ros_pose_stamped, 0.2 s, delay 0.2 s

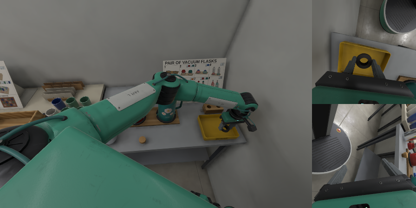R 218 -61 -6, -5 74 -68, 32 65 69, 110. L 623 -141 95, -1 1 -100, -55 84 2, 47. Base. Head 27 50. Camera 123 33 736, 57 29 -77, 45 -89 0
right_pose: {position: {x: 0.2181, y: -0.0610, z: -0.0058}, orientation: {x: -0.141, y: -0.905, z: -0.393, w: 0.087}}
right_gripper: {position: 0.1100}
left_pose: {position: {x: 0.6226, y: -0.1412, z: 0.0946}, orientation: {x: 0.286, y: -0.958, z: -0.007, w: 0.004}}
left_gripper: {position: 0.0475}
base: {forward: 0.0000, left: 0.0000, turn_left: 0.000}
head: {pan: 0.470, tilt: 0.872}

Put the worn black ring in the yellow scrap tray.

right_pose: {position: {x: 0.2180, y: -0.0605, z: -0.0057}, orientation: {x: -0.140, y: -0.905, z: -0.393, w: 0.086}}
left_pose: {position: {x: 0.6265, y: -0.1431, z: 0.0740}, orientation: {x: 0.279, y: -0.960, z: -0.005, w: 0.000}}
left_gripper: {position: 0.0378}
